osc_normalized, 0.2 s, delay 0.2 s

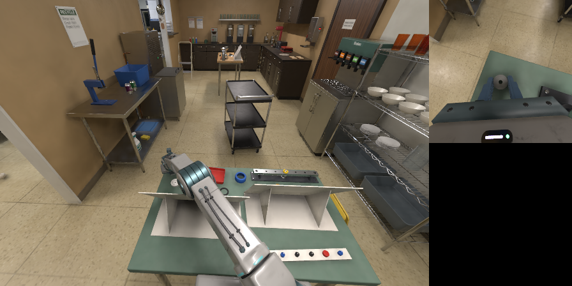R 713 461 25, 47 22 -86, 41 -91 -1, 31. Base. Camera 11 156 794, 79 4 -61, 5 -100 0

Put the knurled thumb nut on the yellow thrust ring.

[0.053, -0.231, 0.167, -0.001, 0.008, -0.041, 1.00, 0.000, 0.000, 0.000]
